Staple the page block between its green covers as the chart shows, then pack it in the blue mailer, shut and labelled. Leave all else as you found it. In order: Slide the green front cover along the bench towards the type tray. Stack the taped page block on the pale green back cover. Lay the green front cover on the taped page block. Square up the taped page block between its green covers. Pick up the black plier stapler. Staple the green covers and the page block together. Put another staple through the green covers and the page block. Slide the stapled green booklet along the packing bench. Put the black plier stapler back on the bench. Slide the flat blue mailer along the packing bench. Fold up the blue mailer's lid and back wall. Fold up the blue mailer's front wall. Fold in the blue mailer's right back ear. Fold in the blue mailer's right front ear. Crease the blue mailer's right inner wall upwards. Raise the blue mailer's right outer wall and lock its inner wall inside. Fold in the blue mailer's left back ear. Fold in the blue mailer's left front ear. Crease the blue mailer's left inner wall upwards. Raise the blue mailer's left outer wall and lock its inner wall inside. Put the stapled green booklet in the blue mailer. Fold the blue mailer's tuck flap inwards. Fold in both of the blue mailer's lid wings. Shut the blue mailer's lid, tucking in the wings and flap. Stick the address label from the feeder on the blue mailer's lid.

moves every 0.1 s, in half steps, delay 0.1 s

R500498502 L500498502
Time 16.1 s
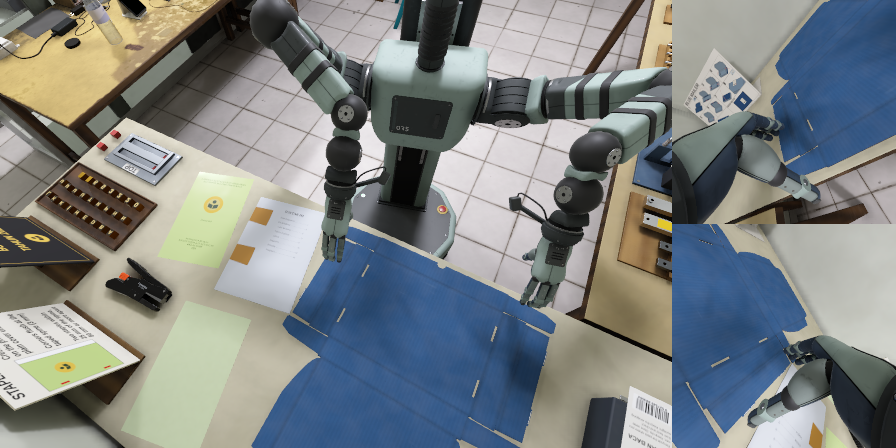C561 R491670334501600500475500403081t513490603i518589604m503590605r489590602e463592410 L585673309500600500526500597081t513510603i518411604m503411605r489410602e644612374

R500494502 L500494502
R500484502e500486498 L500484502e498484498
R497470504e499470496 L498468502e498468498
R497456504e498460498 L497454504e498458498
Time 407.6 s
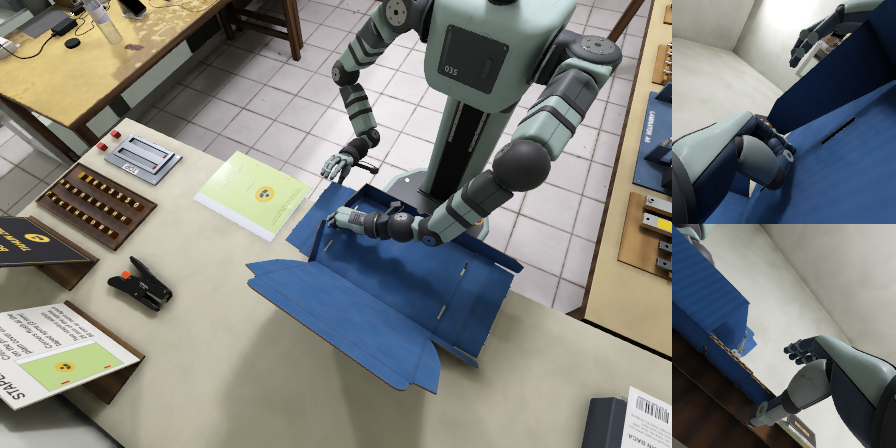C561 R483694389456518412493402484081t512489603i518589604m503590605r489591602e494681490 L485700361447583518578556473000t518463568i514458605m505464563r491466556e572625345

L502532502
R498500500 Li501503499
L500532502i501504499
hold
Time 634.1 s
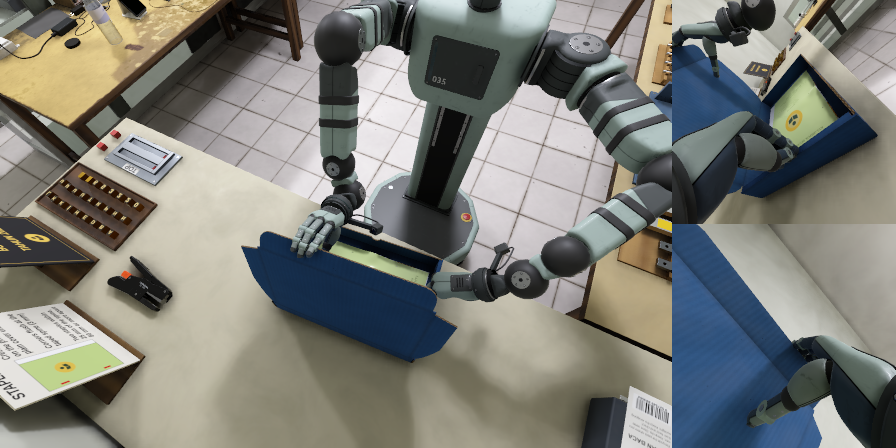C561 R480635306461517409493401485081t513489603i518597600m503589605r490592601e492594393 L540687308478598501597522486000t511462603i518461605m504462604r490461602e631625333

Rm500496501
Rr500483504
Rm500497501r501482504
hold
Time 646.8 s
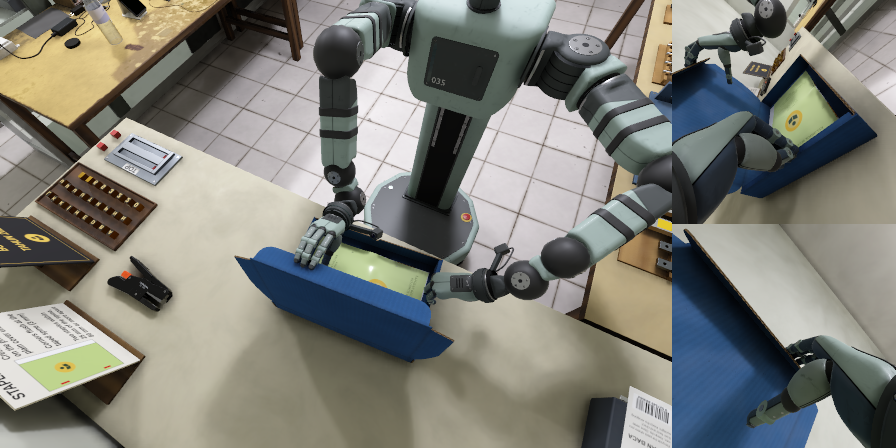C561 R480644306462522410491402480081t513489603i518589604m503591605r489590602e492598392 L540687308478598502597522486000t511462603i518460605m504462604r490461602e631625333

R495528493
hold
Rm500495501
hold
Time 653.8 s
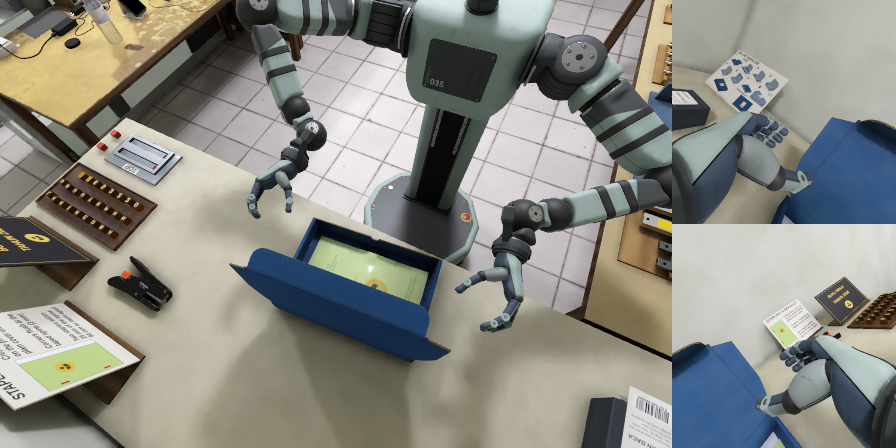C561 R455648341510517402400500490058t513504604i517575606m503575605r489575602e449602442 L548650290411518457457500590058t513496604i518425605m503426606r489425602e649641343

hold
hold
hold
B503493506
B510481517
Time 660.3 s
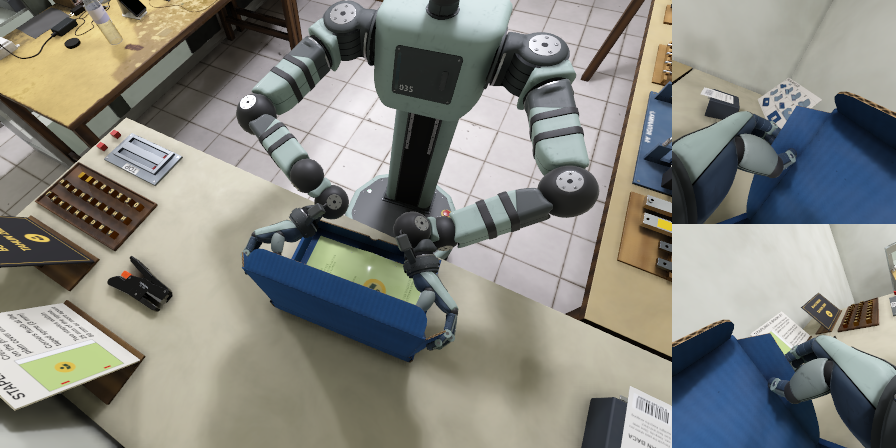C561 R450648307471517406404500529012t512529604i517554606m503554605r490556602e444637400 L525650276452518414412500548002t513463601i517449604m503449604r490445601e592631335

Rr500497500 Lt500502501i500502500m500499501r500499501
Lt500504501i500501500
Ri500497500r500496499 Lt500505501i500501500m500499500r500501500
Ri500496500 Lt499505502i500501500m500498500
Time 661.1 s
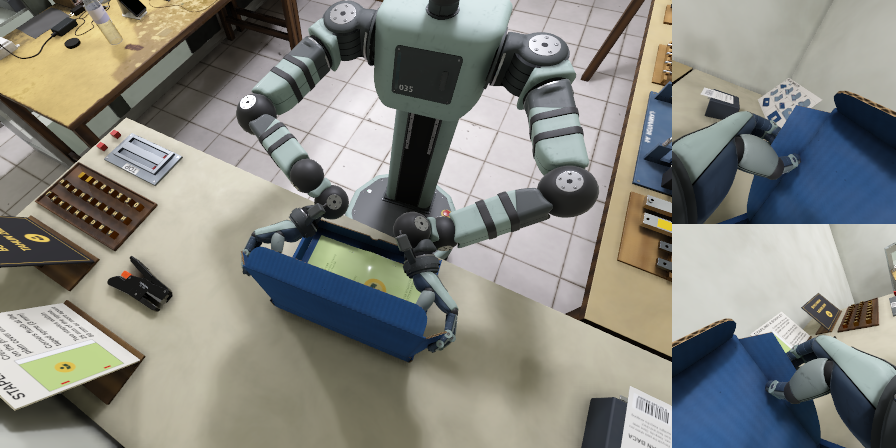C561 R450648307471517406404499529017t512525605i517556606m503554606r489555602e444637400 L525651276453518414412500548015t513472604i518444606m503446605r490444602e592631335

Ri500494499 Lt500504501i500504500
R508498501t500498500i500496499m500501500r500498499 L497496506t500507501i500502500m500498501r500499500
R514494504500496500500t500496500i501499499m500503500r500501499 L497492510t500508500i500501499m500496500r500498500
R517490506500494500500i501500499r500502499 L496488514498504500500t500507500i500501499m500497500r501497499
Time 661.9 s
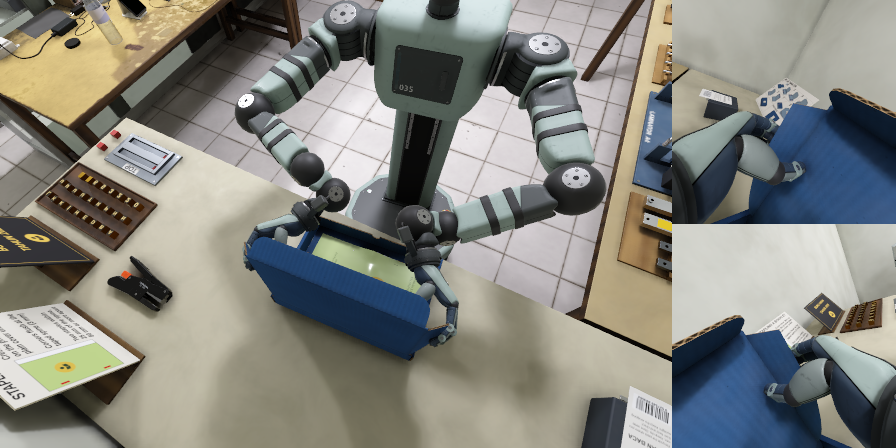C561 R453646309476517405403499525025t512521605i518559605m503558606r489559602e442638402 L524649279449518416415500552030t513482605i518438605m503441605r490438602e595628335

R519500507500488500500i499503500r501505500 L491496519498510500500i499500499
R519500507500488500500t500499500i499499500m500501500r500501500 L491496519498510500500t500502500i499502500m500498501r500498500
R520500505500490500500t500498500i499499500m500502500r500502500 L490496517500510500500t500502500i500502500m500497500r500498500
R520498501500492500500t500497500i500499500m500502500r500502500 L488496514500510500500t500502500i500504500
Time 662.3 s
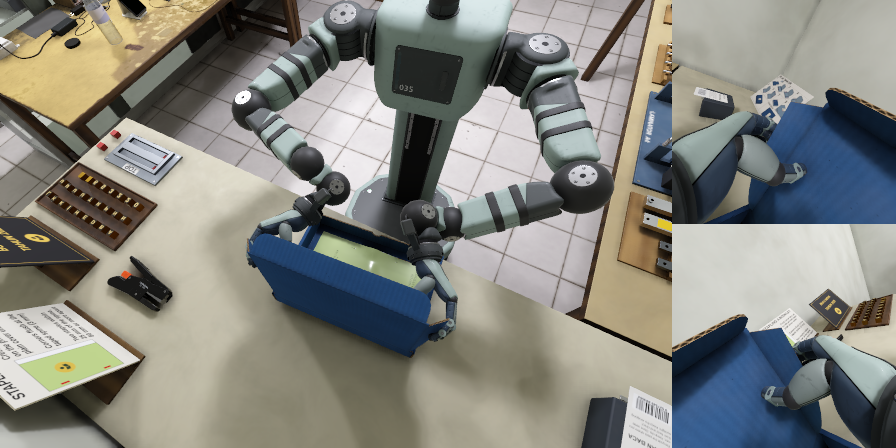C561 R455646311482517403402499518035t513517605i517565605m503563606r490565602e440636404 L524648282444518419418500557038t512485605i517432605m503436606r490433602e597627335

R520498501502492500500m500502499 L488496514498510500500
R518500501502492500500 L488496514498508500500i500507501r500502500
R516500500500492500500i500496500r500497500 L488496512500508500500r500503500
R514498500500492498500i500495500m500497499 L488496510500508500500i501507500m500502500r500504500
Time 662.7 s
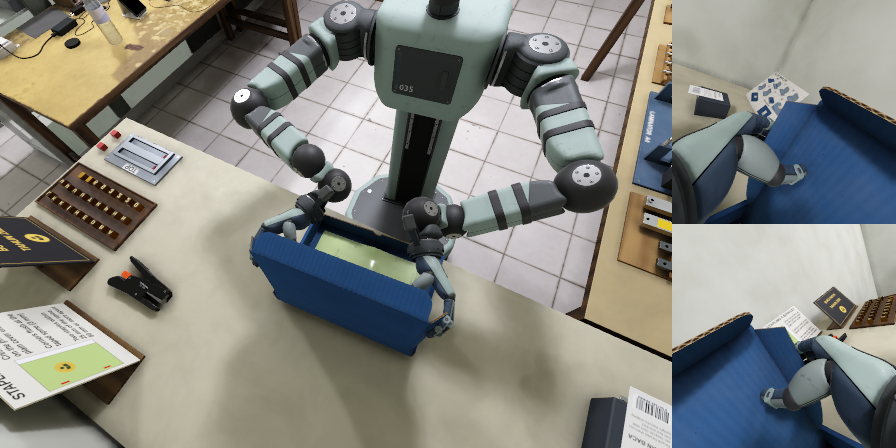C561 R457646311486517403401499514041t513514605i517567605m503567605r490569602e440636404 L522648284440518422421500561040t512486605i517433605m503433605r490432602e597627335

R514498498500492498500r500496500 L490496511i501507500m500503500
R516500498i500494500m501496499r500495499 L490496511498506500500m500504500r500505500
R514498498i500493500m501495499r500494499 Li500508499m500505499r500506499
Rm501494499r500493499 Lm500506499
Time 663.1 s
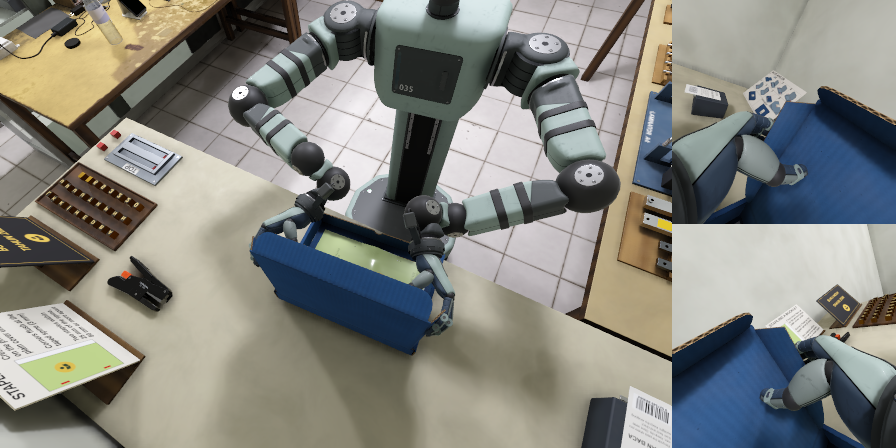C561 R458646311488517402401499512042t513514605i517568605m503568605r489569602e439635405 L522648284438518423422500563041t512486605i518433606m503432606r489431602e598627335

R513498496500496500500i500492500m500494499 Li500509499r500507499
Ri500492500m500493499r501492499 Li500509499m501506499r500507499
Ri500491500 Lm501507499
R514500498m500493500r501492499 Lr501508499
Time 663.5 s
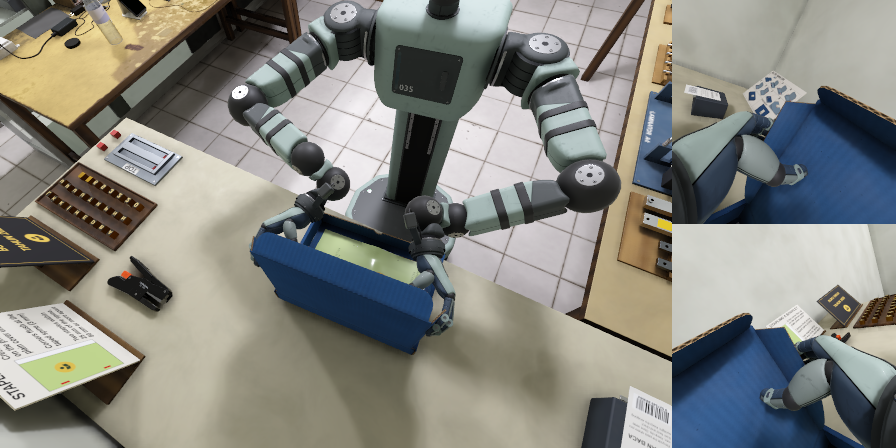C561 R458646311489517402401499511040t513514605i517566605m503567605r489567602e439634405 L522648284438518423422500563040t512486605i518434606m503433606r489432602e598627335

L487498508i500510499m500507499
Ri500492499m501493499r500492499 Lr501508499
Ri500491499 Lm500507499r500509499
R519498497m501493498r500492499 L484496512i500509498m500507498
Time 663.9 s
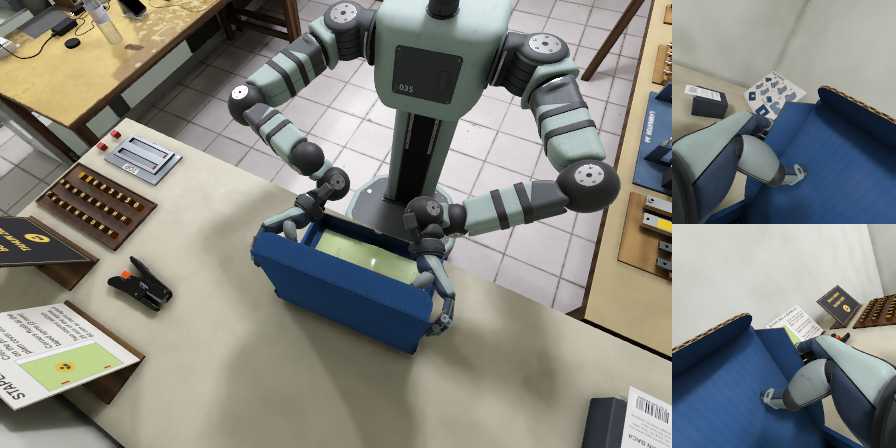C561 R458646311488517402401499512039t513514605i517566606m504566606r489566602e439634405 L522649284439518423422500562039t512486605i518435606m504434606r490433602e598627335

R525498493m500493498 L480496515m500508498
R531500492r501491499 L473496518i500509498
R536500489 L467496520500506502500r501509499
R538500489m500491498r501490499 L467496520i500512499r501510499
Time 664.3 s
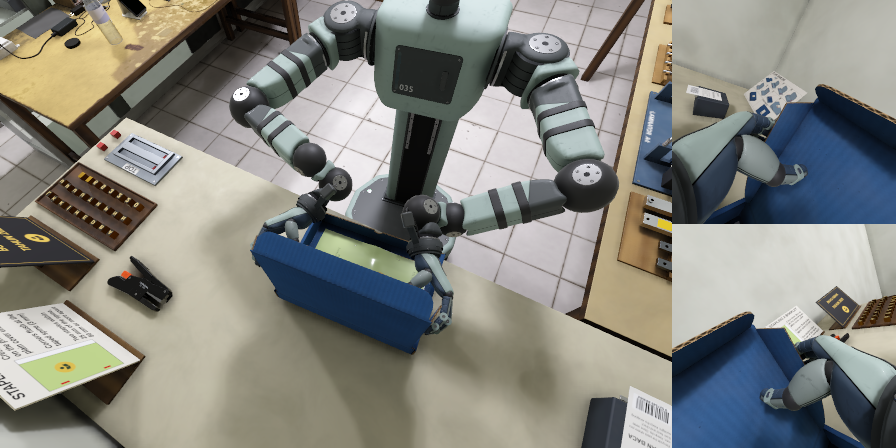C561 R459646311487517402401498513041t513514605i518568606m503568606r489567602e440635404 L521649285439518423421501562041t512486605i518432605m503432605r489433602e597626335

Ri500487498m500489498 Li499515499m500511498
Rm500488498r501489499 Li499517498m500514497
Ri500487498m500490498 Li499515498m500510498r500502500
Ri500502501m500502501r500504501 Li500497501m500497501r500494501
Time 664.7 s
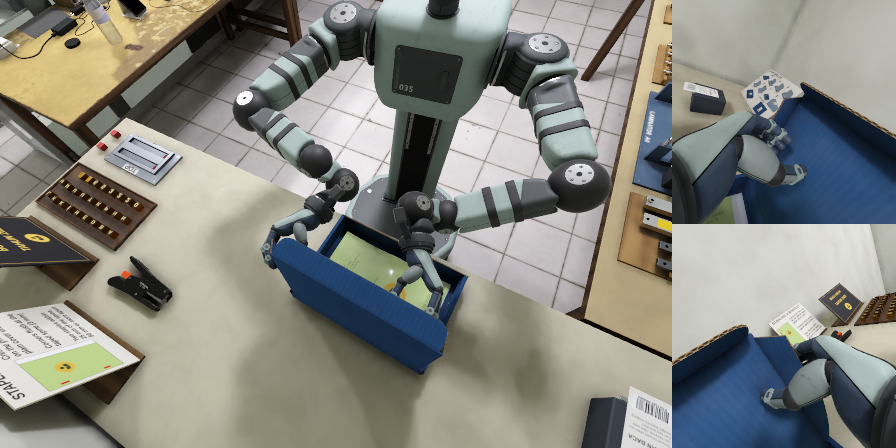C561 R463646310490517402401499510031t513514605i518557604m503558604r490558601e442636402 L517648287437518424423500564030t512486605i517445604m503442603r490443601e594626335

Ri500508501m500507501 L500498502i501491502m500493502r499493501
Ri500508501r499507501 Li501491502
Ri500505500 Li500495500m500496501
Lr500499500
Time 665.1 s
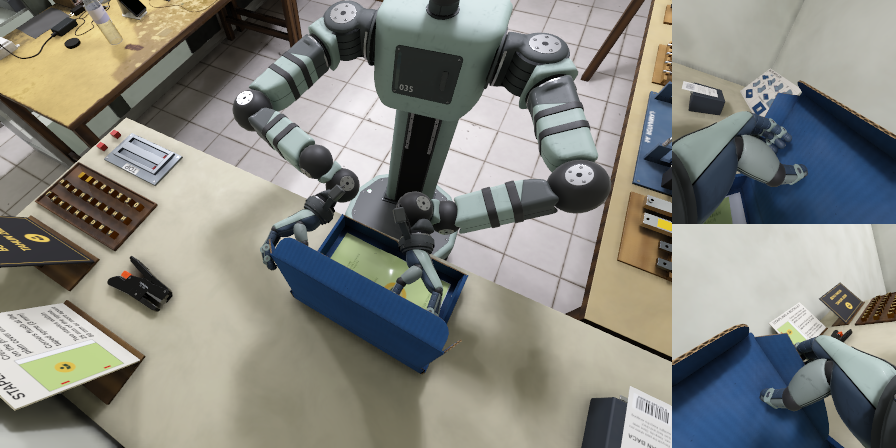C561 R463646310490517402401499510037t513514605i518564605m503564605r489564603e442636402 L517648287437517424423500564037t512486605i518437606m503436605r489436602e594627335

hold
Li500499500
R502496502 L503498505
R501496504
hold
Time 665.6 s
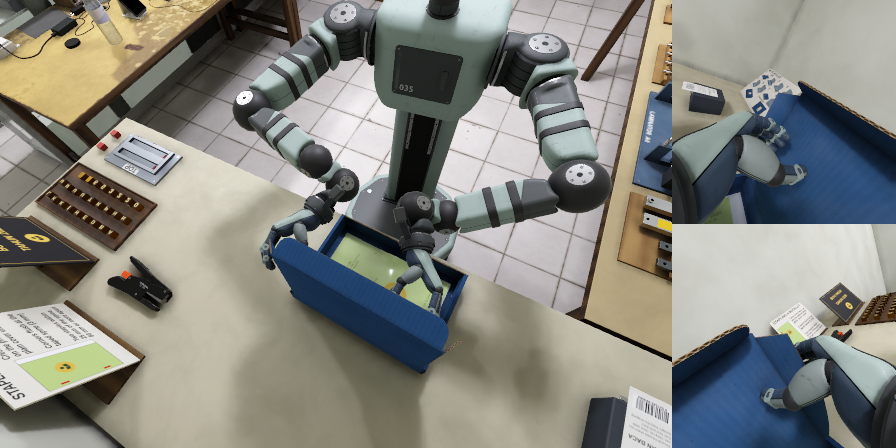C561 R463646310490517402400499510038t513514605i518565605m503564605r489565603e442636402 L517648287437517424423500564038t512486605i517435605m503435606r489435602e595626335

hold
hold
R486498516 L528498532t500496500i500503500m500503500r500503500
R475498537 L553498554500502500500i500502500m500502500r500504500
R489496565e476530541 L557494536500514498500t501487498i500507499m500504499r500503500
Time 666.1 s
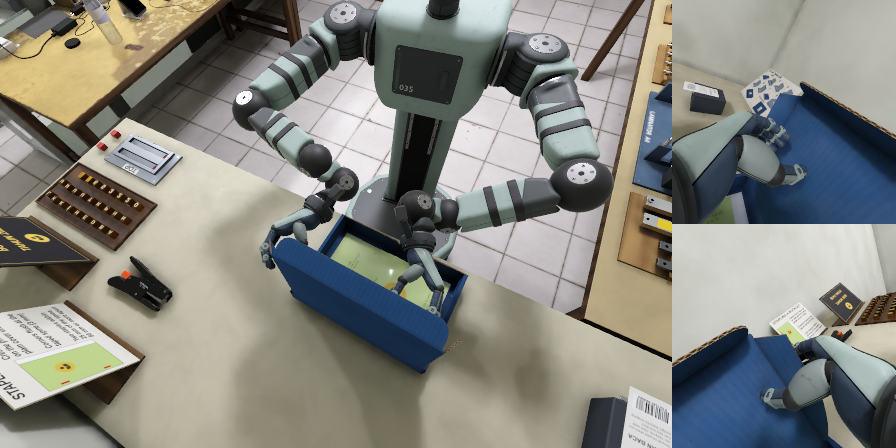C561 R462646311490517402400499510038t513514605i518565605m503564605r489565603e441636403 L519648289437518425423500564037t512485605i517436605m503436606r489436602e596623335

R511496580500498500500t500504499i500499500m500499500r500497500 L548496505503526494500t500498500i500502500m500502500
R506498555502492500500t500502499r500496500 L538500491505526497500
R493496521502486500500t500508499i500497500 L528502490502522498500
R483496506502482500500t500501500i500499500 L520500491500518498500e578588535
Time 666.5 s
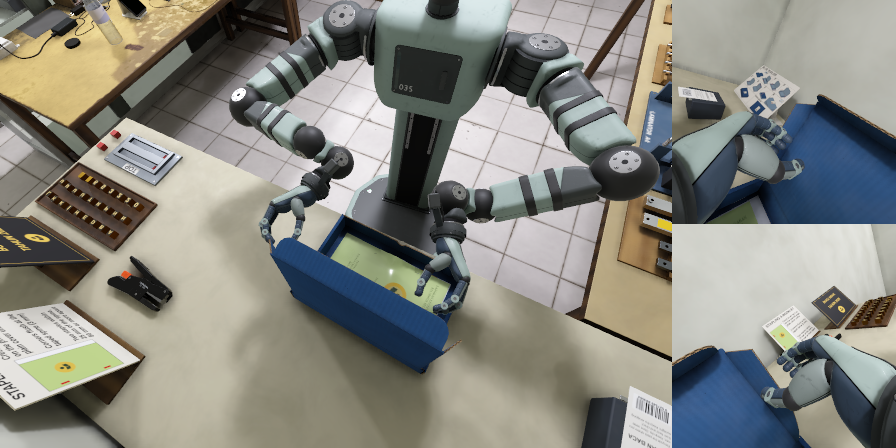C561 R461646324493518402400499507035t513516604i518564605m503564605r489562603e435642413 L529648293427520435433500574028t513480604i517440605m503439605r489439602e612623337

R481498505504482501500e477440521 L523496491499516496500t500501500e575576541
R487496504504484501500t500508499i500494499m500497500e482426516 L523494495498514498500e561554539
R487496506502486500500t500500501i500498500m500499500e486414510 L521496495500514498500e544536534
R493500503502486500500t500503500i500499500e495404503 L517498494500512498500
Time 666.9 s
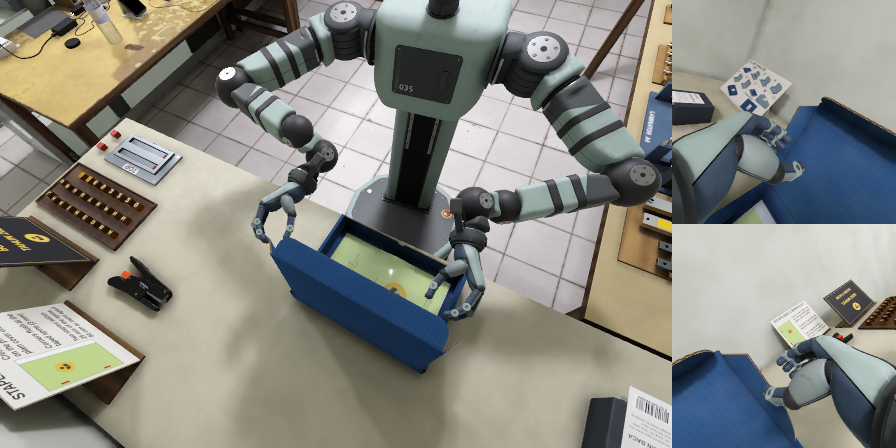C561 R458646325505520402400499495030t513520604i518561605m503563605r489561603e430630418 L533647291420522444443501582030t512481605i517439605m503439605r489439602e627639345

R496502501504486501500t500496501m500499501 L517498494502512498500
R483500506504490501500t500497500 L517498496502514498500
R477502509506488499500 L519498495502514498500
R472500510506486501500 L519496495501516496500
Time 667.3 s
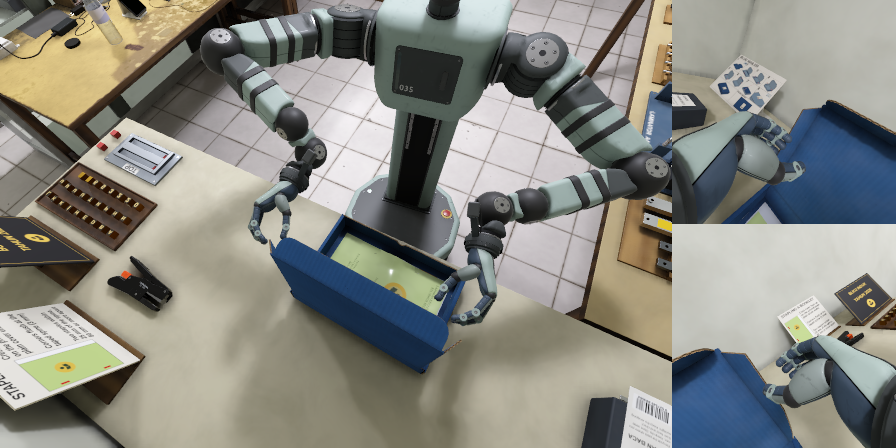C561 R457646325514521403401498485029t513519605i518560605m503561605r489561603e431607419 L537647289415524452451501587030t512482605i517439605m503439605r489439602e635640349

R470498510504486501500e535408509 L519496493501516496500
R470496510504486501500e529436508 L521498491503518496500
R468496510504480501500 L528496488503522496500
R462496509506472501500 L534494485503528496500
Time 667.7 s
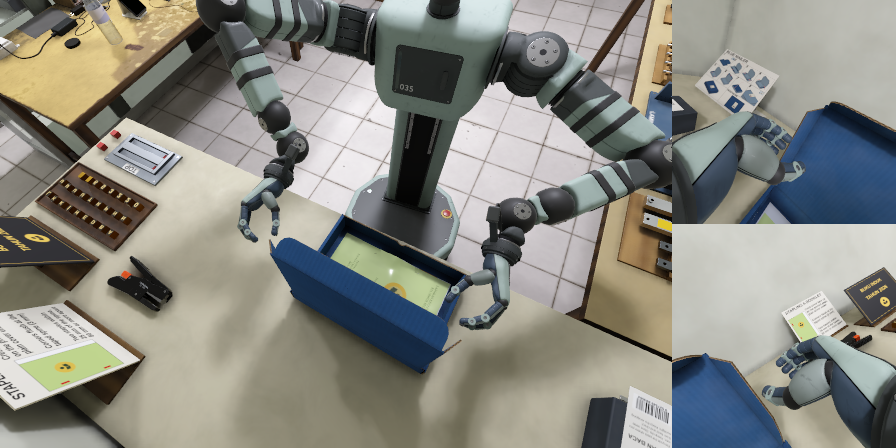C561 R452646326525524406403499474030t513518604i518560605m503561606r489561603e437587422 L541647288411526463462501593030t512482605i517439605m503439605r489439602e641636353

R460496509506466501500 L539494483503532494500
R462496511506466501500 L536496485503532494500
R464498509506466501500 L523496491503522496500
R467498507506468501500
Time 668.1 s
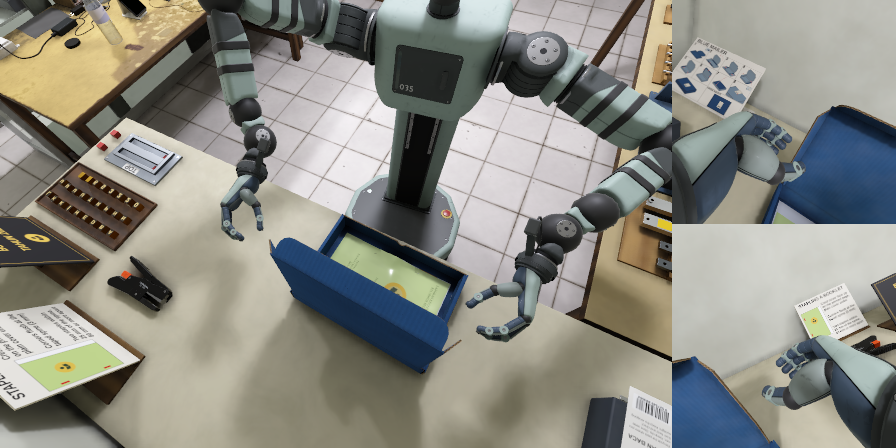C561 R445645328545529416412499452030t513518604i518560605m503561606r489561603e436585429 L548647285406530484483501599030t512482605i517439605m503439605r489439602e647631358

R477498507504478501500 L502498502
hold
hold
R502498502
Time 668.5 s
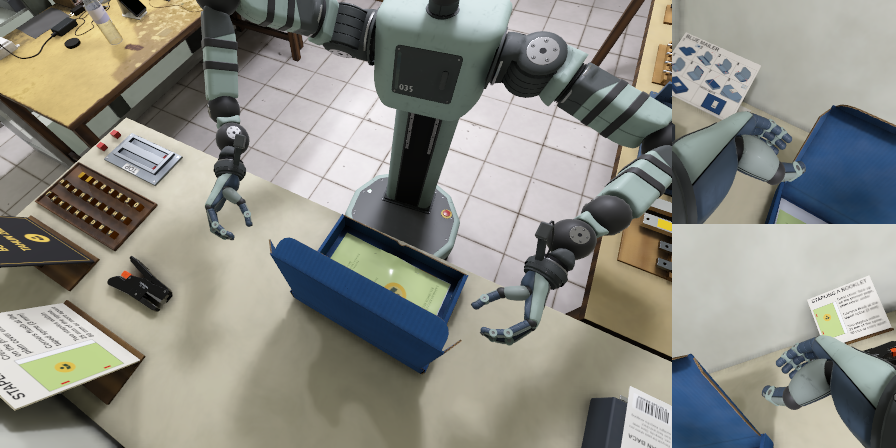C561 R440645330558531425421500439030t513518604i518560605m503561606r489561603e434587433 L549646284406531488487500599030t512482605i517439605m503439605r489439602e648631358

hold
B499508495
B497521485
B495536475
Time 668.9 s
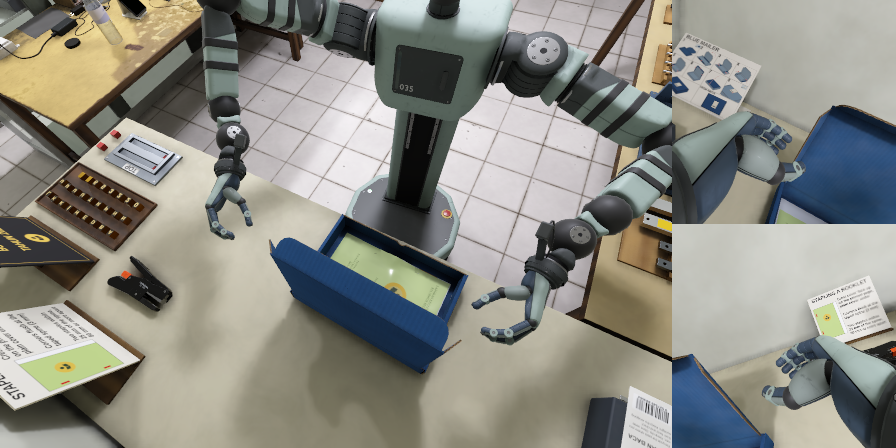C561 R440645330558531425421500439030t513518604i518560605m503561606r489561603e435587433 L549646284406531488488500599030t512482605i517439605m503439605r489439602e649631357

B494547469
B493553466
B494550467
B495541472
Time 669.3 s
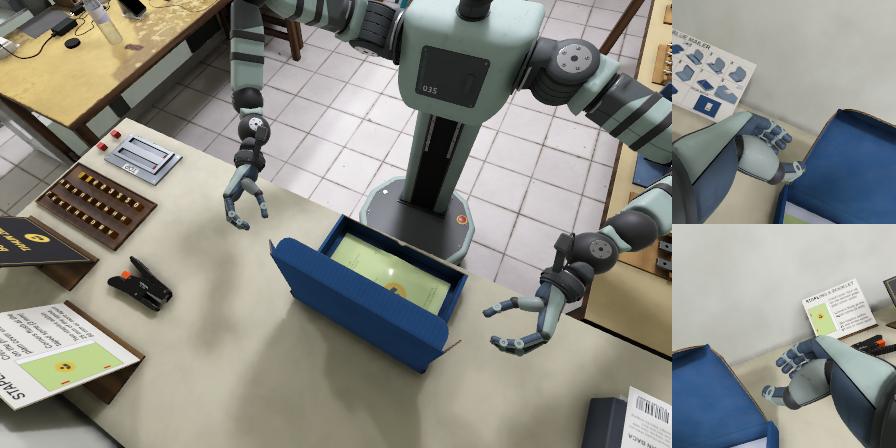C561 R451644335550532419415500447030t513518604i518560605m503561606r489561603e457587439 L555646279405531497497500600030t512482605i517439605m503439605r489439602e661631340

B496529480
B498513491
hold
hold
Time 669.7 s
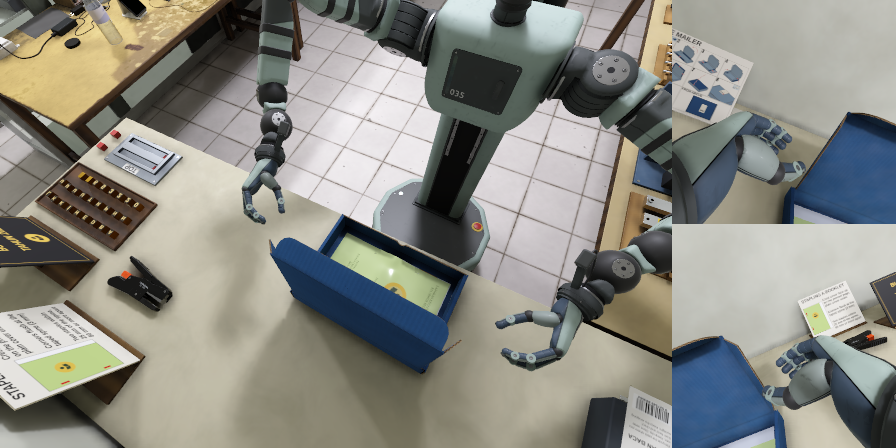C561 R456645337546532417412500452030t513518604i518560605m503561606r489561603e464587441 L557647276405531502502500600030t512482605i517439605m503439605r489439602e665631334

hold
R506496501500500500500
R508496499
hold
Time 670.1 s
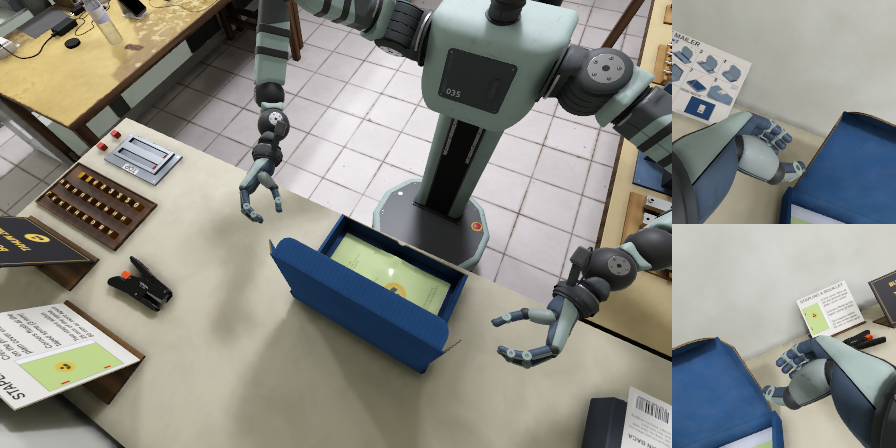C561 R454645338546531417412500452030t513518604i518560605m503561606r489561603e464587441 L555646277405531502502500600030t512482605i517439605m503439605r489439602e665631334

hold
hold
R494496487502486502500t500501500i500501500m500499499r500499500 L489496490498514498500t500499500i500501500m500501500r500501500
R490494472503472505500t500505499i500498500m500498499 L481494479499528496500
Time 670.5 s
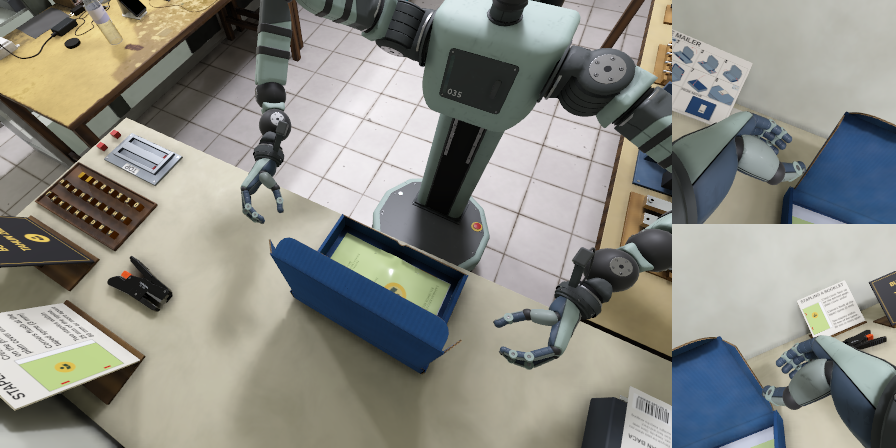C561 R455645338546531417412500452030t513518604i518560605m503561606r489561603e464587441 L556646276405531502502500600030t512482605i517439605m503439605r489439602e665631335

R487496464503464505500t500501500i500500501m500499500 L476492472499534494500
R487496464504464503500t500502500i500499500 L475492474499536494500
R487494466504466503500t500498500 L477492477497534493500
R489492466503466505500t500499500 L477492479497534493500
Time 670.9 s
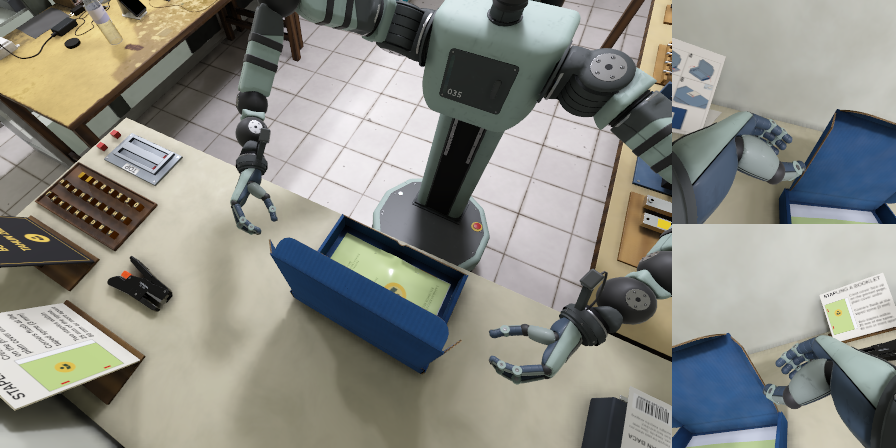C561 R453644331563535431426499433027t513520604i518560606m503559605r489560603e463591434 L551646272409535524525500597028t512481605i517440605m503440605r489440602e657630329

R491492466503466505500 L475492478499534494500
R491494464503466505500 L475492476499534494500
R493494465503466505500 L477492479499532494500
R492494469503468505500e506606440 L476492482499530496500
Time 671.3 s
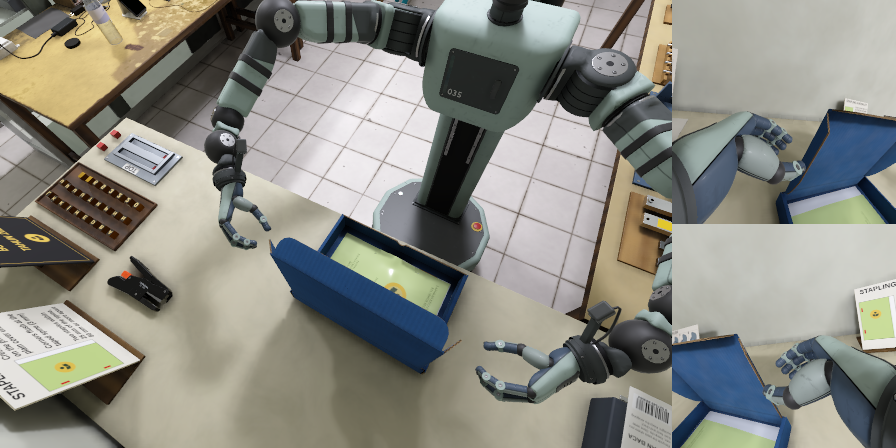C561 R451643324577539450446500416028t513519604i518559605m503559605r489560603e462602423 L546645267420540545549500587028t512481605i517440605m503440605r489440602e642627322

R492496483502480502500 L485492490496520497500
R494498499 L496492497
L504494503498502500500
hold
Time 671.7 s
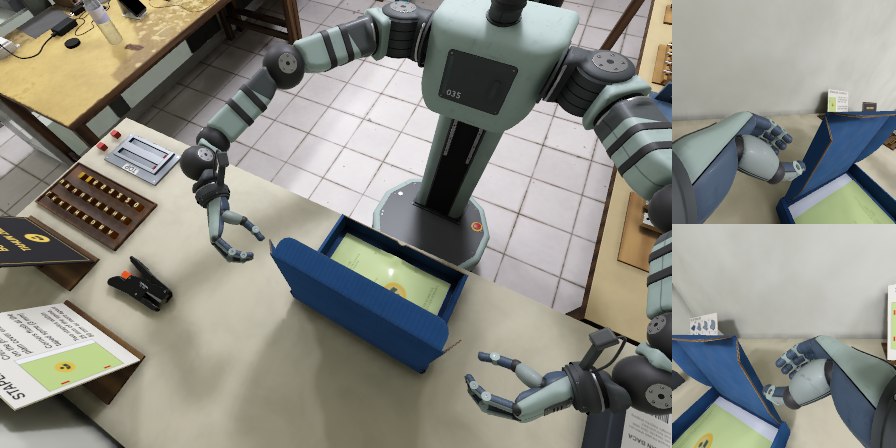C561 R449643319583542464460501408028t513519604i518559605m503559605r489560603e463617415 L543644264429542556562500578028t512481605i517440605m503440605r489440602e628621319

hold
hold
R502500502
R504498503t500501500i500499500m500499500r500499500 L499500504t500499500m500501500r500501500
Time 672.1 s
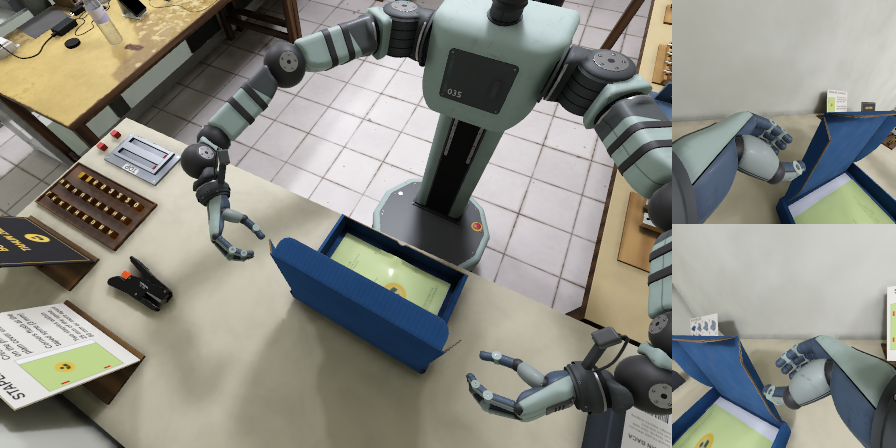C561 R449643320583542463459500409028t513519604i518559605m503559605r489560603e463617415 L543643264429542556562500578028t512481605i517440605m503440605r489440602e627621319

R513496496t500504500 L489500509502500500500i500501500
R522498489502498502500t500501500 L476500511
R524498485 L470502512500502498500
R524500485 L470502512
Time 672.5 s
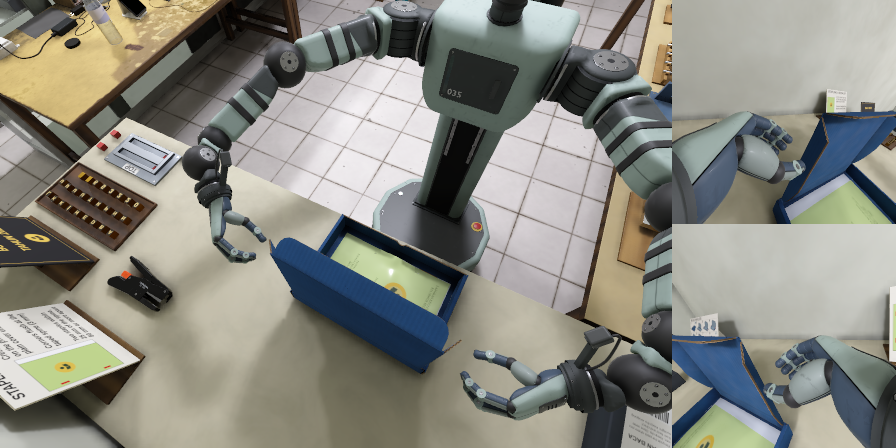C561 R451643318583542464460500408024t513522604i518558605m503559605r489559602e464616414 L540644265429542557562500578027t513480605i517441605m503441605r489441602e626621319

R526500488500498500500 L476500515500502500500
R528498490 L482498516
R530496488 L484498516
R530496488 L484498516
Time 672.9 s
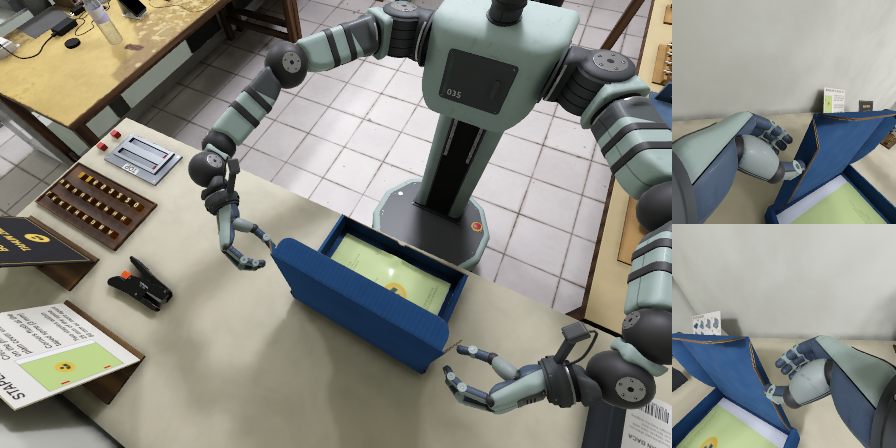C561 R456643314583543465461501408026t512520604i518558605m503559605r489559602e465614412 L534644267430542558563499577026t512480605i517441605m503441605r489441602e623621319

R530498488 L484498516
R528498490 L484500516t501500500
R519500495t502500501 L490500511t502500500
Lt502500500
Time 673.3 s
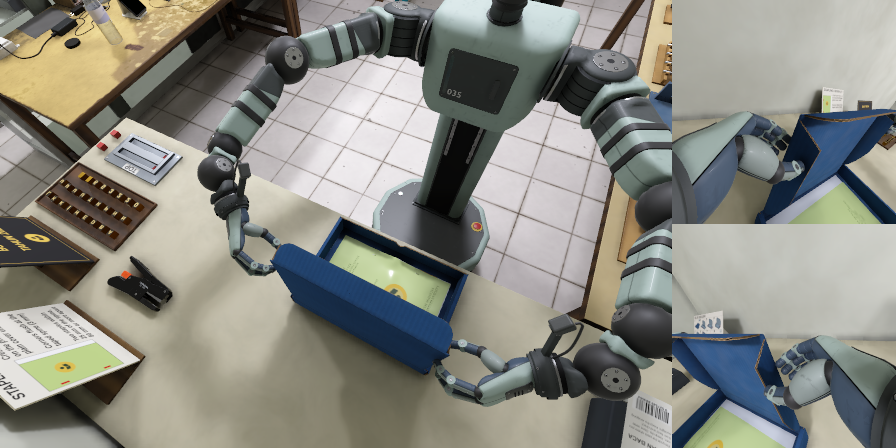C561 R461643312583543465461501408026t511520604i518559605m503559605r489559602e466611410 L531644269430542558563499577026t511480605i517441605m503441605r489441602e623622319

Rt503501501
Rt503501500
Lt503499500
Ri500500501
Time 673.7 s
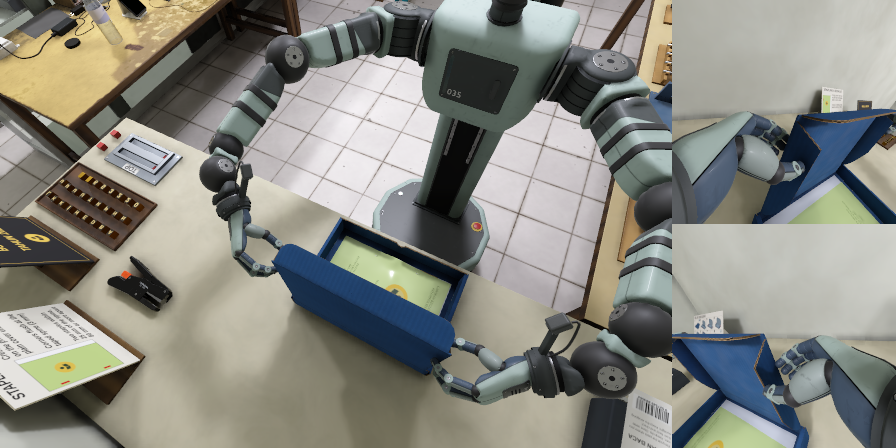C561 R461643311583543465461501408027t512520605i518559605m503559605r489559602e466611410 L531644270430542558563499577027t512481605i517441605m503441605r489441602e623622319

hold
hold
hold
L497496508500498500500t501499500r500502500
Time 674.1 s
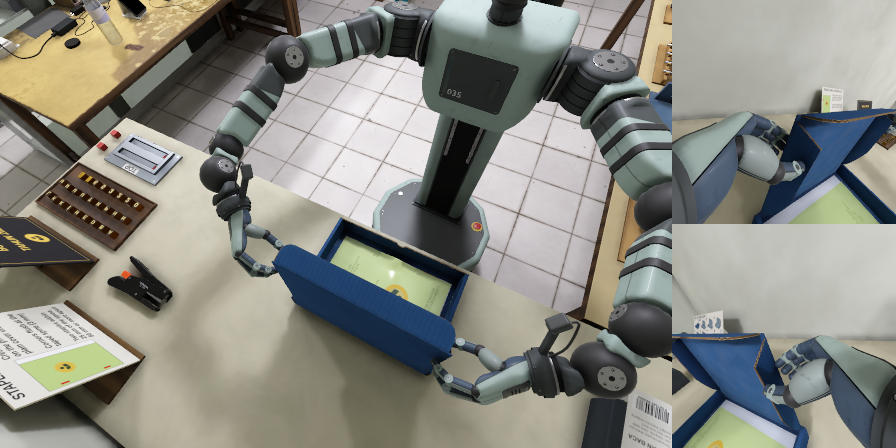C561 R461643311583543465461501408026t512520605i518559606m503559605r489559602e466611410 L531644270430542558563499577027t512480605i517441605m503441605r489441602e623622319

L492496511500496500500t501494499i500503499m500502499
L492496511t501492498i500504499m500503499r500506500
Ri500499499 L490496511500498500500t502493499
L490496511500496502500m500501500
